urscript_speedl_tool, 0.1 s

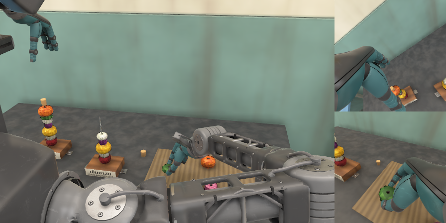R 1 607 836, -50 87 2, 3 -1 100, 21, tips 16 20 124, 15 69 126, 6 43 68, -10 41 61. L -371 267 946, 0 100 0, -21 0 -98, 96, tips 15 12 123, 21 -106 124, 4 -106 125, -13 -107 122. Base. Camera 681, -1 44 90, 100 1 0

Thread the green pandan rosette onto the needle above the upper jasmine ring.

speedl(in_tool([0.150, 0.059, -0.052, 0.00, 0.00, 0.00]), a=5) # right
rq_move(240) # right
set_thumb([0.000, 0.000, 0.000]) # right
set_index([0.000, 0.000, 0.000]) # right
set_middle([0.000, 0.000, 0.000]) # right
set_ring([0.000, 0.000, 0.000]) # right
speedl(in_tool([0.000, 0.000, 0.000, 0.00, 0.00, 0.00]), a=5) # left
rq_move(0) # left
set_thumb([0.000, 0.000, 0.000]) # left
set_index([0.000, 0.000, 0.000]) # left
set_middle([0.000, 0.000, 0.000]) # left
set_ring([0.000, 0.000, 0.000]) # left
set_base([0.000, 0.000, 0.00])
